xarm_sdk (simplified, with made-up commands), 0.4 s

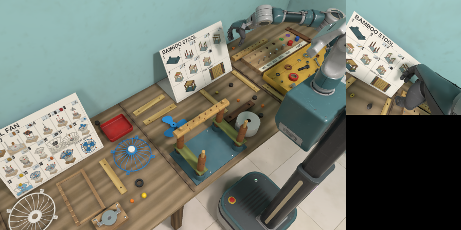R 565 -151 280, 1 1 -100, 100 -1 1, 45, tips 15 17 125, 24 77 126, 7 77 126, -10 40 66, -22 39 60. Base. Camera -158 808 1181, 48 -37 -80, -61 -79 0
arm.set_servo_cartesian([565.0, -150.5, 280.5, 179.5, -0.4, 89.5])
arm.set_gripper_position(396)
arm.move_thumb(14.6, 16.9, 124.7)
arm.move_index(23.7, 76.6, 126.0)
arm.move_middle(6.8, 76.7, 125.6)
arm.move_ring(-9.5, 40.3, 65.9)
arm.move_little(-21.5, 38.9, 59.6)
base.move(0.0, 0.0, 0.0)

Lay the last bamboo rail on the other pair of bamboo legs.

arm.set_servo_cartesian([589.6, -222.9, 269.8, 179.5, -0.4, 89.5])
arm.move_thumb(14.7, 17.0, 124.7)
arm.move_index(23.7, 76.7, 125.9)
arm.move_middle(6.7, 77.3, 125.6)
arm.move_little(-21.4, 38.9, 59.7)
base.move(-0.1, 0.1, 0.0)
